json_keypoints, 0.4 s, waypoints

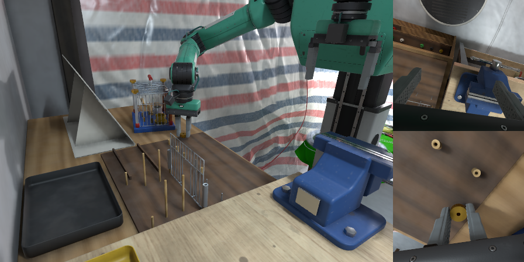R 457 -312 33, 0 1 -100, 62 -78 -1, 24. L 323 100 283, 0 0 -100, 0 100 0, 110. Base. Camera 911 373 387, -55 -74 -39, -81 59 2
{"right": {"points": [457.5, -313.1, 153.2, 443.7, -294.6, 33.4, 470.8, -329.0, 32.9]}, "left": {"points": [323.1, 99.8, 402.7, 322.9, 165.0, 282.8, 322.9, 35.0, 282.6]}, "base": [0.0, 0.0, 0.000]}

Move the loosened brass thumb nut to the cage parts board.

{"right": {"points": [457.0, -312.3, 147.5, 446.9, -298.3, 27.6, 467.7, -325.1, 27.5]}, "left": {"points": [323.4, 100.0, 402.6, 323.1, 165.1, 282.7, 323.1, 35.1, 282.6]}, "base": [-0.1, 0.1, 0.000]}
